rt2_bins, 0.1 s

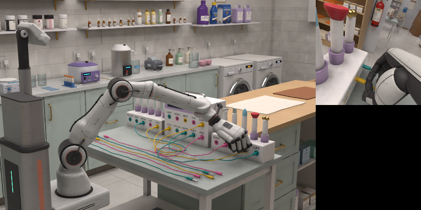R 720 -447 45, 36 -10 -93, 1 -99 11, 0, tips 24 60 154, 26 77 156, 9 62 96, -14 59 86, -30 57 78. Base. Camera -1010 -1598 746, 69 69 -22, 70 -71 0

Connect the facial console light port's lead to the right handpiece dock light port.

0 125 127 127 128 128 128 255 128 122 128 127 133 128 128 127 130 128 127 130 128 127 130 128 128 128
